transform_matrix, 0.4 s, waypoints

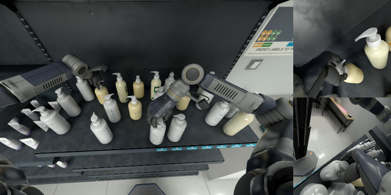R 362 -71 177, -1 0 -100, -38 93 0, 24, tips 15 29 124, 22 68 126, 4 68 125, -12 62 122, -28 64 109. L 647 262 156, 0 1 -100, -99 -10 0, 23, tips 15 -29 124, 22 -68 126, 4 -66 126, -12 -59 122, -27 -61 109. Base. Camera 119 -3 594, 69 -4 -73, -5 -100 0
right matrix: -0.926 -0.378 -0.007 0.362 -0.378 0.926 -0.001 -0.071 0.007 0.002 -1.000 0.177; gripper: 0.024; thumb: 0.015 0.029 0.124; index: 0.022 0.068 0.126; middle: 0.004 0.068 0.125; ring: -0.012 0.062 0.122; little: -0.028 0.064 0.109
left matrix: 0.103 -0.995 0.003 0.647 -0.995 -0.103 0.005 0.262 -0.005 -0.004 -1.000 0.156; gripper: 0.023; thumb: 0.015 -0.029 0.124; index: 0.022 -0.068 0.126; middle: 0.004 -0.066 0.126; ring: -0.012 -0.059 0.122; little: -0.027 -0.061 0.109
base: 0.000 0.000 0.000

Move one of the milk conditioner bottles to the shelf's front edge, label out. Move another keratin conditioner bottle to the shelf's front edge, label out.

right matrix: -0.998 -0.062 -0.005 0.320 -0.062 0.998 0.018 -0.109 0.004 0.018 -1.000 0.187; gripper: 0.010; thumb: 0.020 0.068 0.104; index: 0.020 0.043 0.116; middle: 0.005 0.054 0.119; little: -0.027 0.064 0.109
left matrix: 0.238 -0.971 0.018 0.569 -0.971 -0.238 0.006 0.306 -0.001 -0.019 -1.000 0.166; gripper: 0.008; thumb: 0.020 -0.067 0.106; index: 0.020 -0.042 0.116; middle: 0.005 -0.051 0.120; ring: -0.012 -0.060 0.122; little: -0.027 -0.062 0.109
